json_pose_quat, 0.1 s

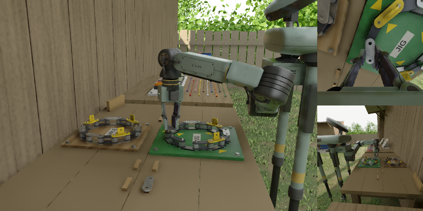R 585 170 80, 0 0 -100, -90 -43 0, 23. Base. Camera 466 1176 412, 16 -96 -25, -99 -16 0
{"arm": {"position": [0.585, 0.170, 0.080], "rotation": [0.000, -0.847, 0.532, 0.002], "gripper": 0.023}, "base": [0.000, 0.000, 0.000]}

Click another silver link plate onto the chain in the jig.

{"arm": {"position": [0.585, 0.170, 0.076], "rotation": [-0.001, -0.846, 0.532, 0.001], "gripper": 0.013}}
